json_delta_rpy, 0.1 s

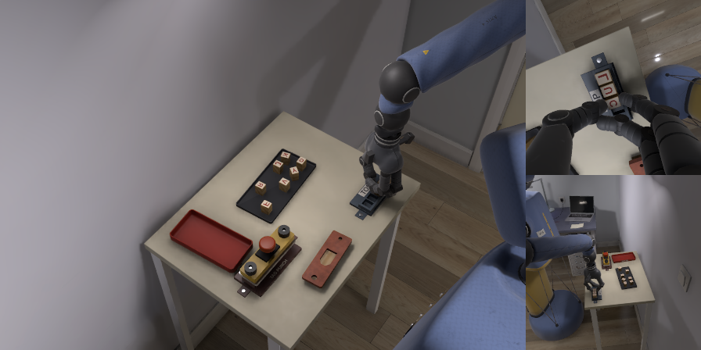R 568 -215 47, 1 2 -100, -100 8 -1, 0, tips 0 -21 177, 15 17 179, -15 -14 155. Camera -121 514 1294, 55 -32 -77, -53 -85 -3

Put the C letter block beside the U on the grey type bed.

{"arm": {"grip": 0.02}}
